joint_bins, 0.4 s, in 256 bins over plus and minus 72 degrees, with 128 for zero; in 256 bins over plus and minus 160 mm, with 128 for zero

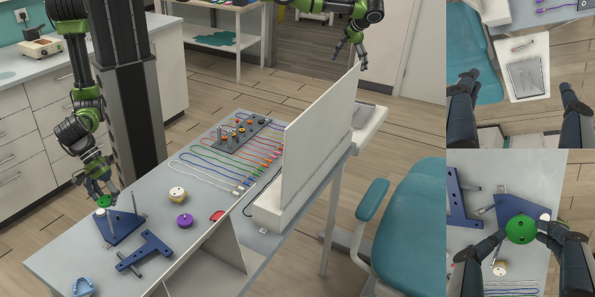R joints 22 4 110 28 -84 138, 508 -336 124, 0 0 -100, -91 -42 0, 47, tips 0 -32 145, 12 32 147, -12 32 146. L joints 50 81 2 -29 -112 -48, 472 758 294, -1 0 -100, -99 -10 1, 126, tips 0 75 145, 12 -74 147, -12 -74 147. Torso joints 726. Base. Camera 1492 -518 909, -71 44 -55, 55 83 -3

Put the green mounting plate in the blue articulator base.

126 124 117 125 145 127 64 128 128 128 128 128 128 128 128 128 128 128 128 128 128 128 255 128 128 128 128 128 128 128 128 128 128 128 128 128
